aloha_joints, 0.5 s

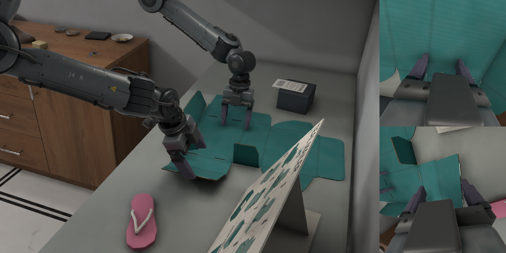R joints -11 36 -32 96 -23 -37 76, 344 -204 80, 35 25 -90, -13 -94 -31, 90. L joints 10 -1 -13 56 -21 -64 -66, 428 107 16, -2 -14 -99, -99 14 0, 70. Torso joints 641. Base. Camera 478 -994 670, -16 84 -52, 98 19 0
[0.180, -0.025, -0.226, 0.973, -0.359, -1.120, -1.160, 0.74, -0.197, 0.630, -0.554, 1.682, -0.396, -0.641, 1.324, 0.96, 0.641, 0.000, 0.000, 0.000]

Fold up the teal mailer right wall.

[0.184, -0.024, -0.224, 0.922, -0.356, -1.099, -1.168, 0.74, -0.341, 0.660, -0.526, 1.845, -0.178, -0.519, 1.263, 0.96, 0.640, 0.000, 0.000, 0.000]
